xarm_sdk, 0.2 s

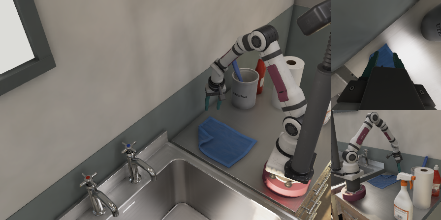R 386 -181 87, 15 -12 -98, -81 -59 -5, 42. Camera -70 873 1038, 43 -64 -64, -86 -51 -7
arm.set_servo_cartesian([385.8, -181.4, 86.9, -176.9, -10.4, -54.7])
arm.set_gripper_position(444)

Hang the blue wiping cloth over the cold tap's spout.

arm.set_servo_cartesian([388.1, -173.6, 70.9, -179.6, -10.3, -58.2])
